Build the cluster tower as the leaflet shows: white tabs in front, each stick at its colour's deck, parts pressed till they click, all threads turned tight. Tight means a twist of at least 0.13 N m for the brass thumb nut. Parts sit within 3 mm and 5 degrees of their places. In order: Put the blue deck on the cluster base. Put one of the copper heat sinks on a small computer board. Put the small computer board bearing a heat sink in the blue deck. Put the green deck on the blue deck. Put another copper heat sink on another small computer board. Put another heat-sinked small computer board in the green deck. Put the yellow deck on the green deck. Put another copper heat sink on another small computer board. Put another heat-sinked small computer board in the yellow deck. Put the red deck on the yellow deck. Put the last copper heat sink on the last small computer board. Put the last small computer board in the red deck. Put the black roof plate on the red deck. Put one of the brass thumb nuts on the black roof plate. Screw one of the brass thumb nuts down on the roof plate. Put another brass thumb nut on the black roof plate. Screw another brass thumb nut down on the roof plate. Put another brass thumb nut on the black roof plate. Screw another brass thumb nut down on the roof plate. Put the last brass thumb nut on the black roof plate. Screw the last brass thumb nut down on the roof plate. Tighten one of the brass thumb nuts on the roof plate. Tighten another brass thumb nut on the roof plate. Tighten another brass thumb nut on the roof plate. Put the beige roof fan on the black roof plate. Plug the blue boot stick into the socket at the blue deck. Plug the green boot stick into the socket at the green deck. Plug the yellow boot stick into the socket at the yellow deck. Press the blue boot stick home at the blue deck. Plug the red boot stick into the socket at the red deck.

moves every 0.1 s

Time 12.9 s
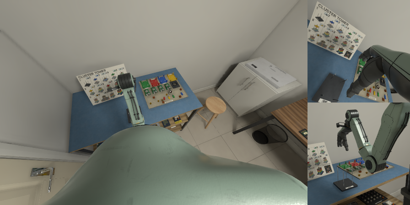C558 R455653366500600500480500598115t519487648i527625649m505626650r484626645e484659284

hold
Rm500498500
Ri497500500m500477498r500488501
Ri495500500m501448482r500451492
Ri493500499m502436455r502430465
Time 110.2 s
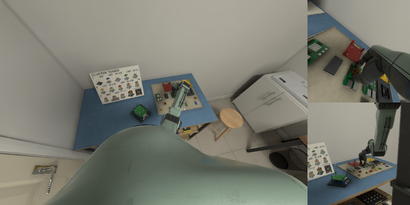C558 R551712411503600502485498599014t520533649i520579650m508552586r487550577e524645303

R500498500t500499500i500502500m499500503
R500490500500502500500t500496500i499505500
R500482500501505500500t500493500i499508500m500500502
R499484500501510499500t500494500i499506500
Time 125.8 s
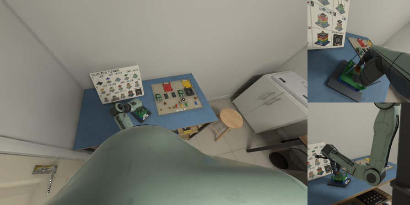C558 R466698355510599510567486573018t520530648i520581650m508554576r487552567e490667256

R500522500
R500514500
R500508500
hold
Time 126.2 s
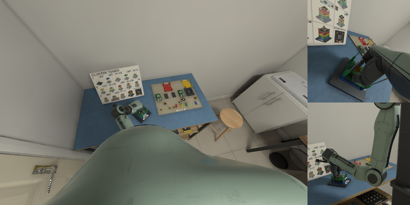C558 R466703355510599510567486572018t520531648i520581650m508554576r487552567e491667255

hold
hold
R500507500498500501500t502522494i503479494
R501512500497500502500t503529491i504473491
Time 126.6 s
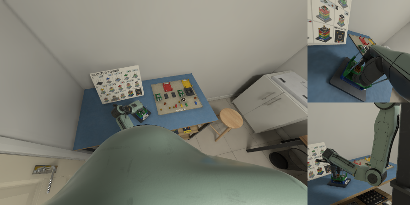C558 R465703356508599509568488573018t520531648i520581650m508554576r487552567e490667255

R501515500497500502500t503529491i504472491
R501519500497500501500i505471490
R501520500
R501519500
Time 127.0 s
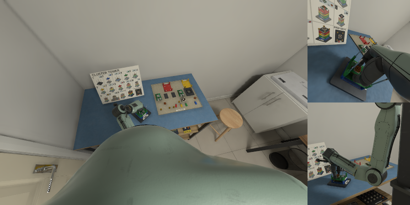C558 R465704357507599509568489572017t520531648i520581650m508554576r487552567e490667257

R500514500
R500509499499499498500
R500504499500499498500
R500500499501500498500t502522494i504478493
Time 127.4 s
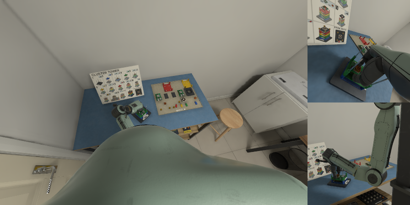C558 R465703355508599509567487573017t520531648i520581650m508554576r487552567e491667255

Rt500507498i501492498
R500500500t499500500i499500500
Rt500499500
Rt500499500i500501500
Rt500499500
Rt500497500i500503500
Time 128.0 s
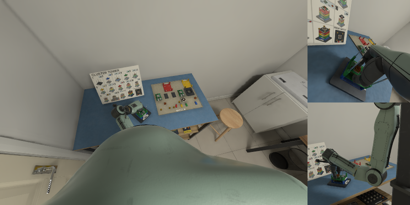C558 R466703355509599510567486573021t520529648i520583650m508554576r487552567e491667255

Rt500496500i500504500
Rt500496500i500505500
Ri499505500
Rt500497500
hold
Rt500499500
Rt500501500i499504500
Rt500502500i499504501
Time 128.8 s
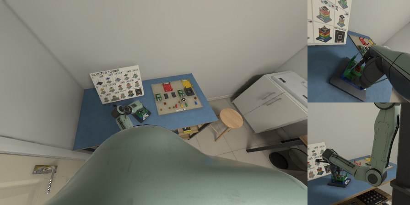C558 R466703355509599510567486573026t520525648i520585649m508554576r487552567e491667255

R501498500
R501485500i499505501
R501471501i500501500m500499503r500499503
R500462500t500500501i500498500m500498508r500499506
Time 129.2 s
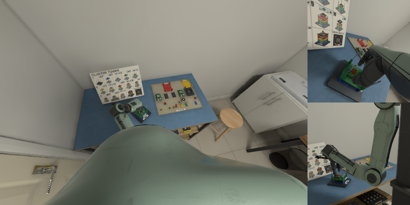C558 R466694355509599510567486573026t520526648i519589650m508553578r487551569e490667256

R500458500t500499501m500498509r500499506
R500456501m500499508r500499506
R502457504500501500500t500498500i500501500m499501506r500498505
R511466518501504502500t500495500i500505500m500500503r500498505
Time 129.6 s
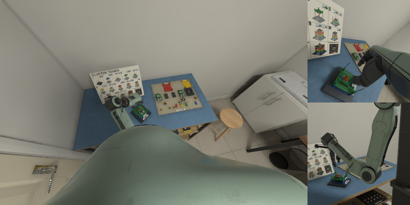C558 R467676357508599511568486572027t520524649i519588650m508552588r487549577e486666262

R521476534502508503500t500492500i500508500m500501502
R527486544502510504500t500490500i500510500
R528492547503511504500t500489500i500511500
R529495548504511504500t500491500i500509500m500500501
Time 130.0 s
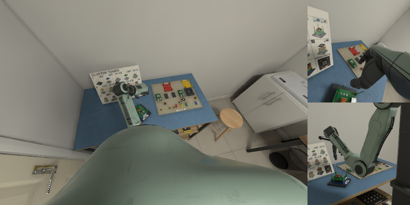C558 R478670376504599513579489560046t519512649i519601650m508553589r487549579e483662276

R528497546504510505500
R524499538504509504500
R519500529503507503500
R510500516
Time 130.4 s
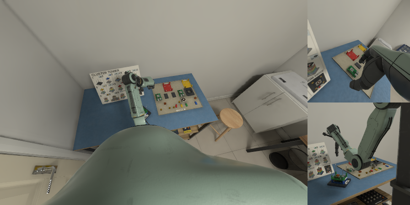C558 R487669391500599516586492550051t520509649i519604650m508552590r487549579e484657289

R502500505
hold
hold
hold
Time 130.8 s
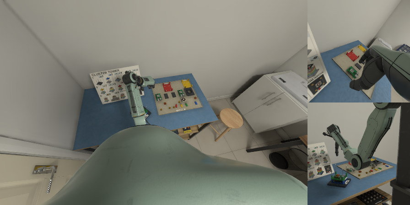C558 R488669392500599517586491550051t520508649i519604650m508552590r487549579e484656290

B499500503
B497500508
B495500514
B493500520
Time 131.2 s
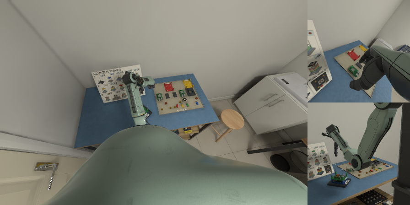C558 R487669392500599517586491550051t520508649i519604650m508552590r487549579e485656290

B492500526
R499500500 B490500532
B487499537
B485499542
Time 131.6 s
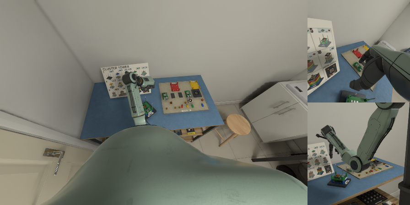C558 R487670391500599517586491550051t520508649i519604650m508552590r487549579e485656290

B484499547
B483499552
B481499556
R499500500 B480499560
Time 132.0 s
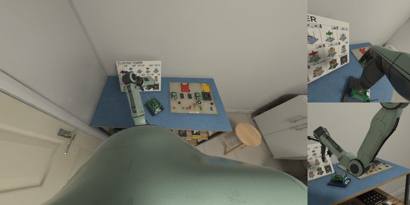C558 R487670392500599517586491550051t520508649i519604650m508552590r487549579e485656291

B479498564
B478498567
B476498568
B475498571
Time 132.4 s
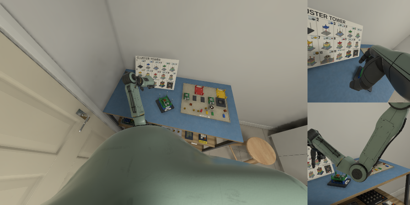C558 R487669392500599517586491550051t520508649i519604650m508552590r487549579e484656290

B475498573
B475497574
B474497574
B474497572
